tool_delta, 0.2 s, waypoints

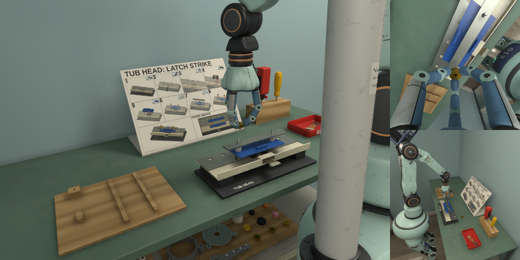R 107 261 669, 0 100 0, 46 0 -89, 19, tips 0 -17 146, 16 9 146, -16 9 146. Base. Camera 422, -2 39 92, 100 4 0

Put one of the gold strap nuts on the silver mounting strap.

R500501500500500500485t500508497i489493494m511495495 B500500500
